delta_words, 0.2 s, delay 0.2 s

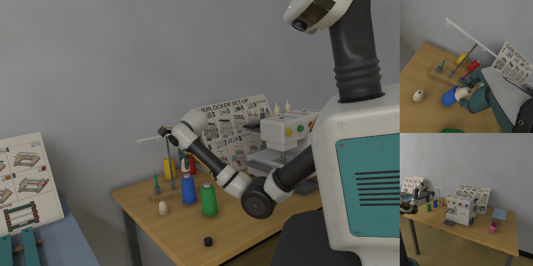R -93 377 1049, -8 99 12, -23 -13 96, 23, tips 15 28 124, 24 66 126, 6 65 125, -10 43 56, -22 42 51. Base. Camera 1277, -3 25 97, 99 10 0

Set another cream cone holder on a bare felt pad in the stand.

R right 58 up 61 away 64 tipaway 1 cw 4 tipleft 1 close 15t501514496i499492498m500495498r500500500l501499501 B500500500
